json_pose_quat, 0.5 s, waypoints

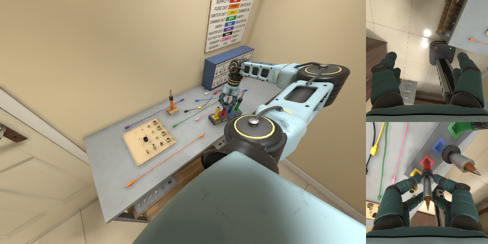R 238 -644 134, -3 10 -99, -97 -24 1, 16, tips 19 -16 130, 19 17 130, -19 5 126, -19 -5 126. L 391 268 328, 0 0 -100, 0 -100 0, 112, tips 19 66 131, 19 -66 131, -19 -66 131, -19 66 131. Base. Head -52 50. Camera 100 -62 618, 40 -51 -76, -78 -62 0
{"right": {"position": [0.238, -0.644, 0.134], "rotation": [0.030, -0.786, 0.617, 0.043], "gripper": 0.016, "thumb": [0.019, -0.016, 0.130], "index": [0.019, 0.017, 0.130], "middle": [-0.019, 0.005, 0.126], "ring": [-0.019, -0.005, 0.126]}, "left": {"position": [0.391, 0.268, 0.328], "rotation": [0.000, -1.000, 0.000, 0.001], "gripper": 0.112, "thumb": [0.019, 0.066, 0.131], "index": [0.019, -0.066, 0.131], "middle": [-0.019, -0.066, 0.131], "ring": [-0.019, 0.066, 0.131]}, "base": [0.000, 0.000, 0.000], "head": [-0.901, 0.864]}

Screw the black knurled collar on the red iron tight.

{"right": {"position": [0.256, -0.650, 0.133], "rotation": [0.046, -0.341, 0.939, 0.018], "gripper": 0.001, "thumb": [0.019, 0.005, 0.120], "index": [0.019, -0.016, 0.112], "middle": [-0.019, -0.013, 0.115], "ring": [-0.019, 0.013, 0.115]}, "head": [-0.899, 0.865]}
